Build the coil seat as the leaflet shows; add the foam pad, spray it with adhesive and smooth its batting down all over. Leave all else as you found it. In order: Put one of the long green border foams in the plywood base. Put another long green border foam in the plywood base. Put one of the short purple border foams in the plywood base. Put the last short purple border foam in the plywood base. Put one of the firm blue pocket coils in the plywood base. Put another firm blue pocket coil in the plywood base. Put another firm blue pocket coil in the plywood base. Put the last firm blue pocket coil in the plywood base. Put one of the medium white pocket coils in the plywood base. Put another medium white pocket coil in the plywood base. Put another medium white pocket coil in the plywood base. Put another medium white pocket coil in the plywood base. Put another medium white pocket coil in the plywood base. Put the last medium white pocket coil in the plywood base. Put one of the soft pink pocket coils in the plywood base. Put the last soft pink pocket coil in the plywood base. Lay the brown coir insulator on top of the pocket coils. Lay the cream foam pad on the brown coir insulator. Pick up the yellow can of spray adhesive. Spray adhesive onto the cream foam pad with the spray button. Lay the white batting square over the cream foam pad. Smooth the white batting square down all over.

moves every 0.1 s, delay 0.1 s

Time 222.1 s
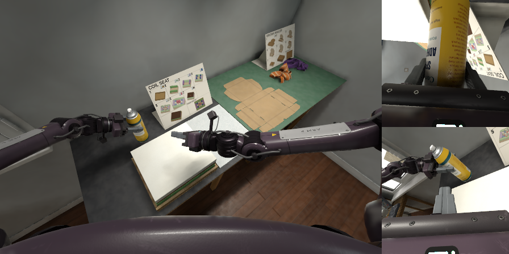C555 R481623329415535540552567553000e605561288 L437648361575550543450501587064e376572261 E500554

hold
hold
hold
hold
hold
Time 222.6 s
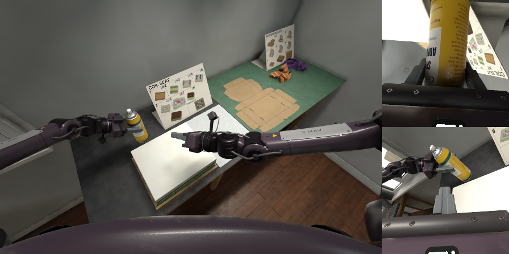C554 R481622329415534541552566553000e605561291 L436647361575550543450500586064e376572263 E500554

L497487498503498502500
L492477496506495505500
L486482495510492508500
L483492496513490510500
L481498497514489511500
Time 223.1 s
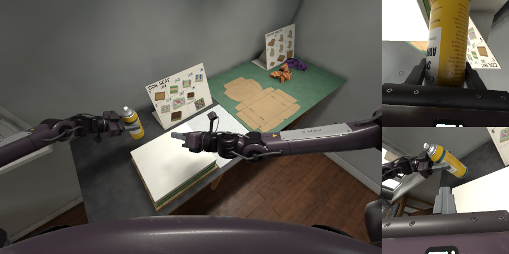C554 R481622329415534540552566553000e605561290 L432641360566551556443486581064e371567254 E500554

R499500501 L480498498515489511500
R486501502 L480498498514489511500
R471502502 L481497497514489511500
R461503503 L480497496515489511500
R455502504e459510524 L479497495515488511500
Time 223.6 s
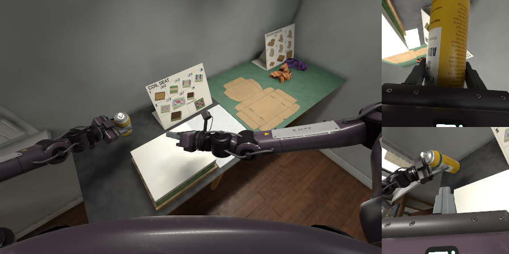C554 R471623330415534540552567553000e596565297 L420641359540543581434452558064e369564246 E500554

R452502504e456509522 L481496495514488511500
R453502504e456509518 L482495496514489511500
R454502504 L482494496515489511500
R455503504 L481495495515489511500
R455502504 L481494495515489511500
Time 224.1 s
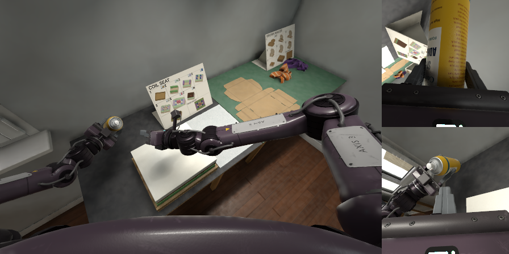C554 R444625333415534540552567553000e572570306 L409640357513525596438426527064e371570246 E500554

R458502503 L481494494515489511500
R466502502 L481494494515488511500
R476501502 L482494494514489511500
R489499501 L487494494511491509500
R499499499 L492494496508494506500
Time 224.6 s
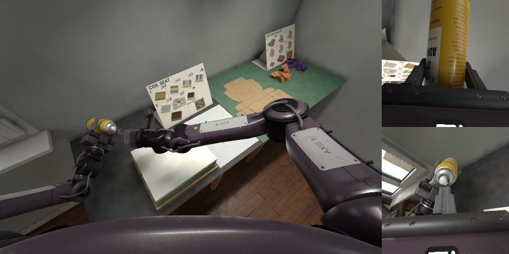C554 R425626335415534540552567553000e557575307 L398638354489499599453412494064e376582250 E500554

L497495497505497503500
hold
hold
L500498499500500501500
hold
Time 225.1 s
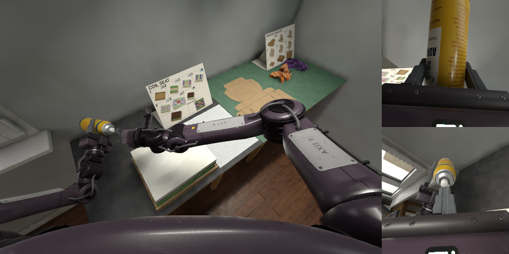C554 R425626335415534541552567553000e556575307 L396637354485493599457411487064e377584250 E500554

hold
L502498499
hold
R502498498
R503498498e498496501
hold
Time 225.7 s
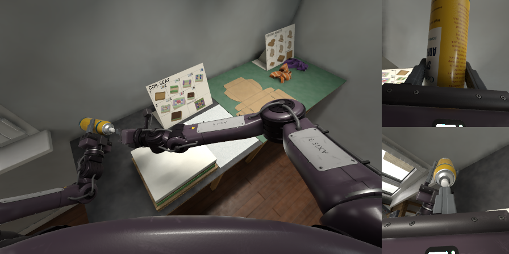C554 R425626335415534541552566553000e556574307 L396637354485493599457411487064e377584250 E500554

hold
hold
R488504505 L501498498501500500500
R477508510 L502497498
R479508509 L505496497
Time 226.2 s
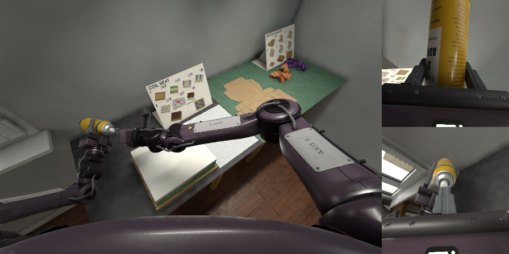C554 R419628338415534540552567553000e550576306 L396637354485493599457411487064e377585250 E500554

R489505507 L511495497e501500505
R509501511 L524495505
R524500520 L541495514
R531500525 L547495519
R531500525 L547496520
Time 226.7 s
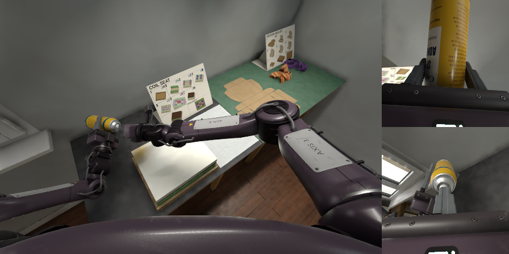C554 R427629346415534540552567553000e556575307 L406637360484493598458410486065e381589256 E500554

R529501525 L544497519
R527501523e514494501 L543497519
R528500523e513493501 L544496519
R529501523 L544496518
R530501524 L545495519e526513522
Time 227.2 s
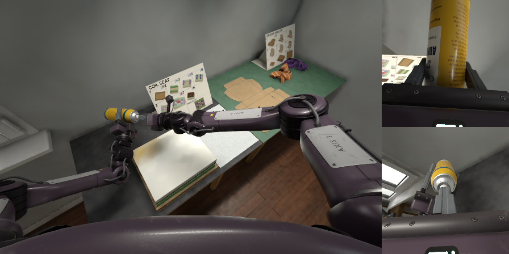C554 R446629359415534541552567553000e569571306 L424636373484493598458410486064e391598264 E500554

R531501524 L546496520e528512523
R530500524 L546496520e530513521
R529501523 L545497519e531513519
R529500523 L545496519e533511519
R529500522 L545496518e535509519
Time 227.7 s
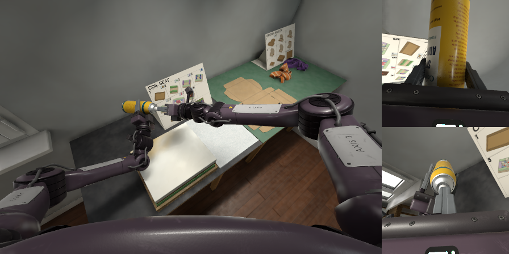C554 R464630372415534540552567553000e578568304 L443637385484493598458410486065e406604274 E500554

R531500521 L545495517e536508518
R532500515 L545496513e536507516
R530500498 L543496496e528507508
R526500480 L539495477e518508500
R517499467 L531496464e508508495
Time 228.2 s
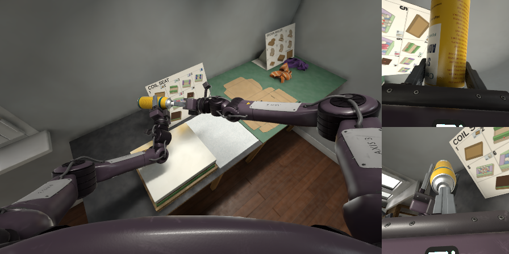C555 R482630374415534541552567553000e589566299 L461637388484493598458410487064e419608278 E500554

R505498462 L519496460
R486499466 L499497463e487507483
R469501472 L482497470e478506476
R460502475 L473497473e474504472
R459501476 L472497474e474503470
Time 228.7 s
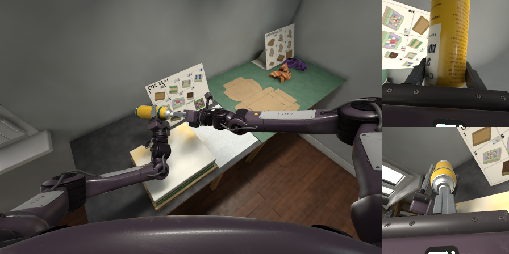C554 R476629358415534541552567553000e592566299 L455637372484493598458410487064e409611268 E500554

R460500475 L473497473e476501469
R461500474 L474496472e477499468
R462500474 L475496472e477495471
R462500475 L475496473e477491476
R461499476 L474496473e479489476
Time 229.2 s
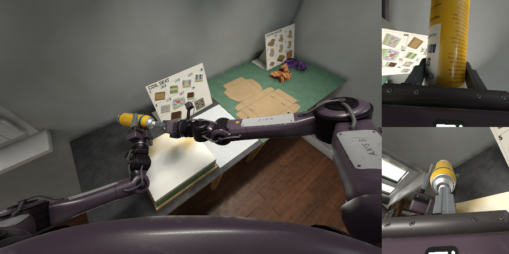C554 R457629345415534541552567553000e582570303 L436636359484493598458410487064e395608252 E500554

R462500476 L474497473e480487477
R462500476 L475497473
R462500476 L475496473
R463500477 L475496473
R463500477 L476497473e485483481
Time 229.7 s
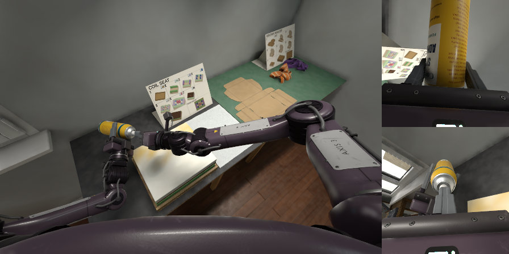C554 R439629332415534540552567553000e569575305 L418637346484493598458410487064e383597241 E500554

R464500478 L477497474e488484480
R469500481 L480497477e490486482
R481500488 L490497485
R495499495 L500498494
R507496497 L503498500
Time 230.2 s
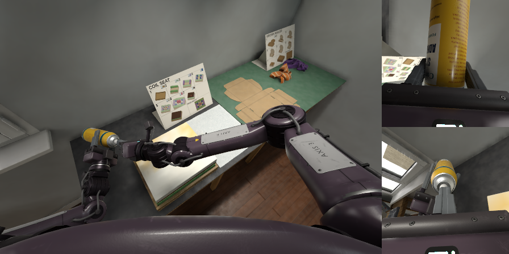C554 R428629324415534540552566553000e560579306 L407637339485493599457411487064e379591234 E500554

R512495496 L501500501
R509495495 L498500500
hold
L499498498
hold
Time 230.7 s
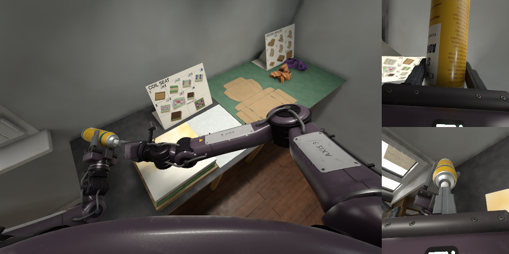C554 R430628323415534540552567553000e561578306 L406637339485492599457411487064e378591234 E500554

hold
hold
L503498499
hold
hold
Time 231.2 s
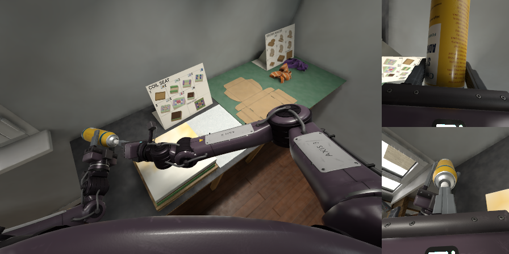C554 R430628323415534540552567553000e562578305 L406637339485493599457411487064e379591234 E500554

L501498499
hold
hold
R512499484e507497500 L512498484
R522499470e515498499 L522498469e504505483
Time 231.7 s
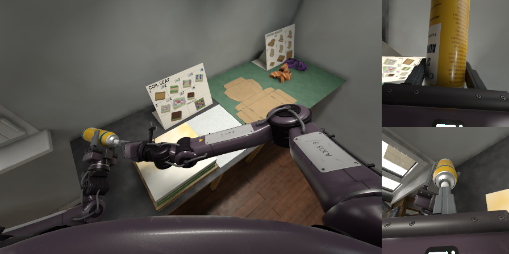C554 R432628320415535540552566553000e564577305 L408637336485493599457411487064e379591233 E500554

R523500465e514502498 L526497463e507508475
R517502468 L524496465e508508475
R504503484 L518496478e507506482
R495504501 L514496493e506507490
R506503513 L521497508e513515492
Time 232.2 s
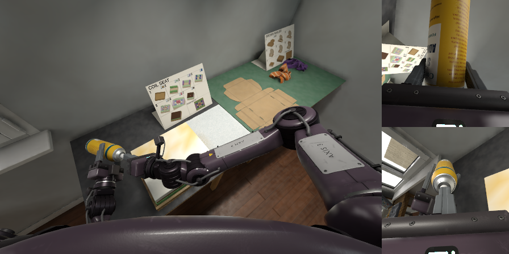C554 R438629310415534540552567553000e566579306 L417636324484493598458411486064e382595224 E500554

R522502523 L535497517501502500500e522525491
R531501526 L543496519e527529494
R533501525 L545496518e527528502
R531500525 L544496519
R529501525 L542497520
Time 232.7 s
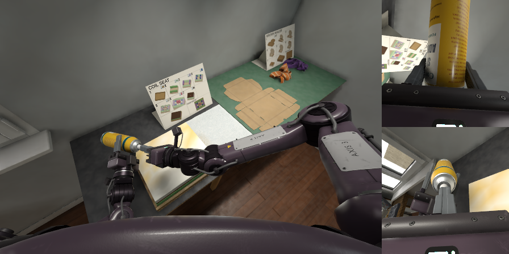C554 R455629321415534540552567553000e582572302 L434636335484492598458410486064e396610222 E500554

R528501526 L541498520
R528501526 L541498520
R530501525e518488493 L543497520
R531501525 L544496520
R531500525 L544496520
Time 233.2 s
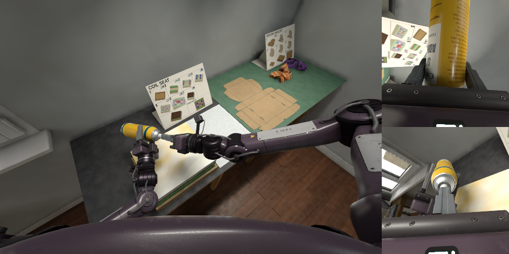C554 R473629334415534541552567553000e596565297 L453636348484492598458411486064e412621231 E500554

R530500525 L543497520
R530501524 L543497520
R530501524 L543496520
R530501522 L543496518
R530500517e513501488 L544496513e533502521
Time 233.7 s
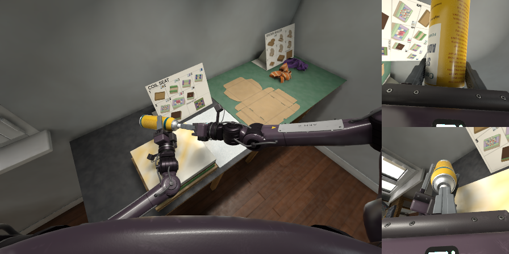C554 R492629347415534541552567553000e606561289 L471636360484492598458410486064e430626242 E500554

R529500500 L542496496e527501511
R525500481 L538495478
R515499468e519503476 L530495465
R504499464e514507479 L518495461
R485501467 L499496464
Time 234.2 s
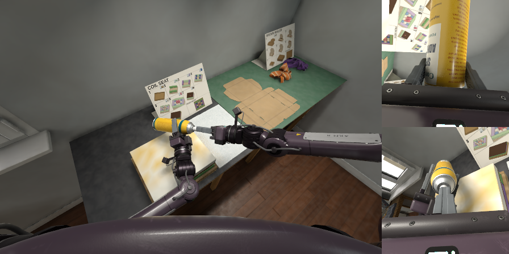C554 R505629337415534541552567553000e616562275 L484637351484493598458410486064e437627239 E500554

R468501474 L482496470
R460501478 L474497474
R458501478 L473497475
R460500476 L474496474
R461500475e478514522 L475496472e471490478
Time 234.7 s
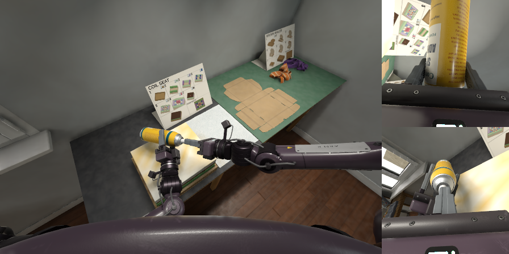C554 R489630323415534541552567553000e612567281 L469637337484493598458410486064e421624227 E500554

R461500476e474515524 L475496472e474488474
R460500476 L474496473
R460501477 L474497473
R460501478 L473498473
R460500478 L474498474e477479478
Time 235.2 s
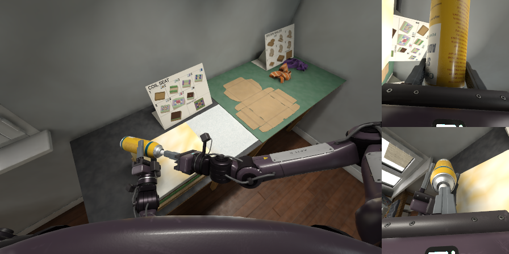C554 R471629310415534541552567553000e600577291 L450636324484492598458410486064e405614216 E500554

R460501478 L474497473e479477477
R461500478 L474497472e478476483
R461500478 L475497473e480475483
R463501480 L476497475e485476481
R467501482 L480497478e490479482
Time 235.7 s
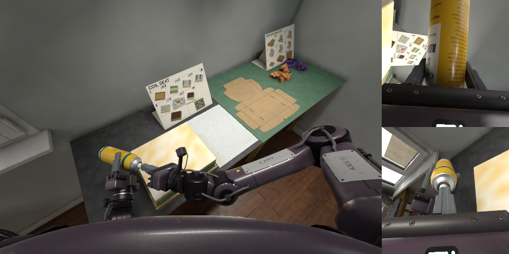C554 R452629297415534540552567553000e582588296 L432636312485492599457411486064e394601205 E500554

R479501490 L490498486e496487487
R494499497 L500499494e501496492
R505497498 L502500499e502500496
R511496496 L500501501
R508497495
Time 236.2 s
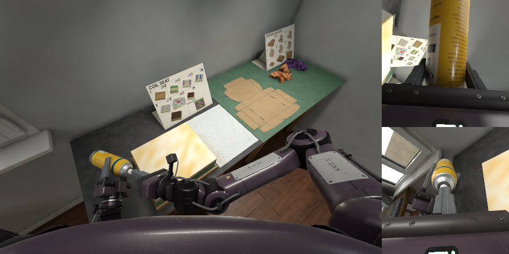C554 R450628294415534541552567553000e579590296 L427637309486492599457411487064e393597201 E500554

R503498497
hold
hold
hold
hold
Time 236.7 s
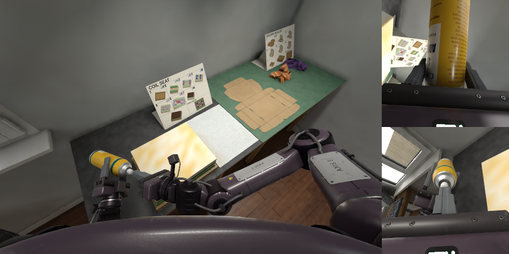C554 R451628293415534541552567553000e580590296 L427637309486492599457411487064e393597202 E500554

R514495493
R525490487e519492496
R526489487
R520491490
R511495494
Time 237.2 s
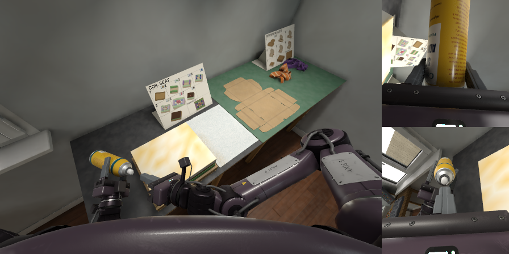C554 R460624289415534540552567553000e588587294 L426637309486492599457411487064e392597202 E500554

hold
hold
hold
hold
R502499498
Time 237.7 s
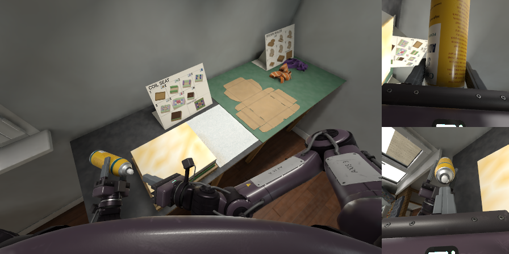C554 R461624288415534541552566553000e589587293 L426637309486492599457411487064e393597202 E500554

R502500497
hold
hold
hold
B503500500
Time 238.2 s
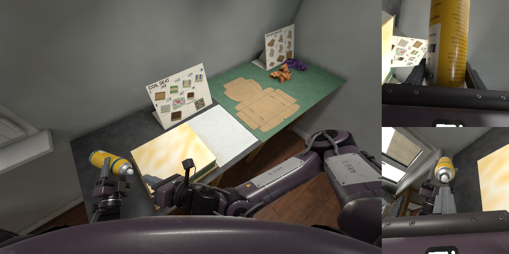C554 R461624288415534541552567553000e589587293 L426637309486492599457411487064e393597202 E500554

B512501500
B525502500
B536502501
R501501506 B543503501
B545503501
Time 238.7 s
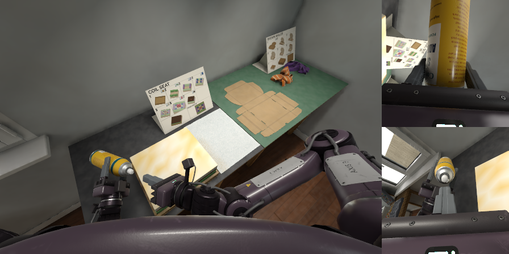C554 R461624289415534541552566553000e589587294 L426637310486492599457411487064e393597203 E500554

B542503500
B533502500
B522501500
B509500501
hold
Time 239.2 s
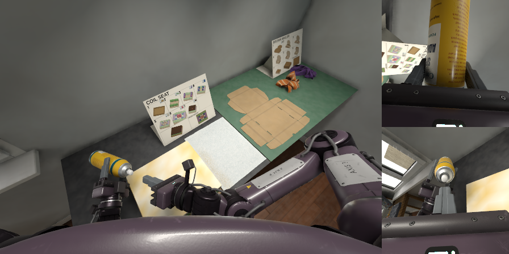C555 R461624286415534540552567553000e589588290 L427637308486492599457411487064e393597199 E500554

hold
hold
hold
hold
hold
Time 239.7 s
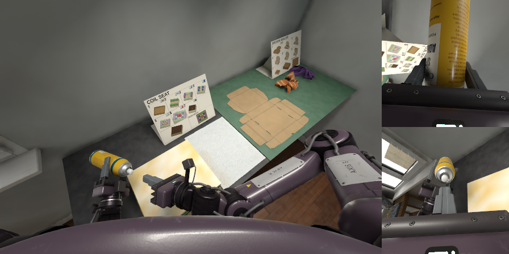C554 R461624288415534541552567553000e589587293 L426637310486492599457411487064e393597202 E500554

hold
hold
hold
R517507502495502498500 L503501508496504497500
R533515508490505495500 L504504519491508493500
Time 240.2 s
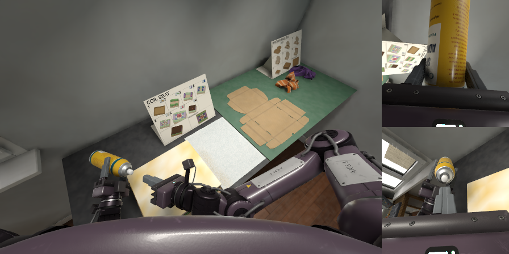C554 R464625289416537540554567551000e592586293 L427638311488495599454412490064e391596203 E500554

R544519511488507493500 L506505525488510491500
R549521511486507492500e537470483 L507506527486511490500
R550522509485507492500e539472475 L507506526486511490500
R550523509485508492500e538477468 L507506526486512489500
R550523509485508492500 L507505525486512489500
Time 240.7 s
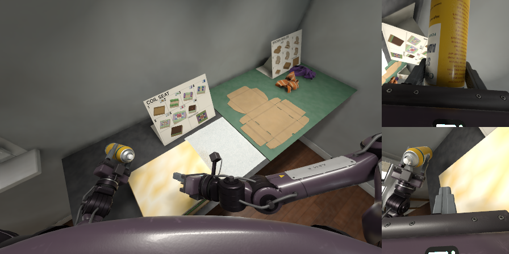C554 R490637295429559539569568523000e613573279 L430642326511522597439425524064e377584216 E500554

R550522509485507492500 L507505525486512490500
R550522509485508491500 L507506525486512489500
R550522509485509491500 L506505525486512489500
R551520510485511492500 L505504525486512489500
R552516510485513492500 L505504525486511489500
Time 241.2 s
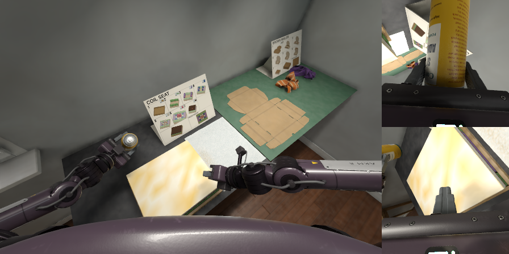C554 R518649300446578530580559491000e623562265 L433646341540542582434450557064e371576230 E500554

R552511510485518492500 L506504524486511489500
R551506509486523493500e506488486 L507503523486512489500
R550503510487525493500 L506503523486512489500
R549502510487526492500 L506504523486512489500
R548502509487526492500 L506510522486511490500
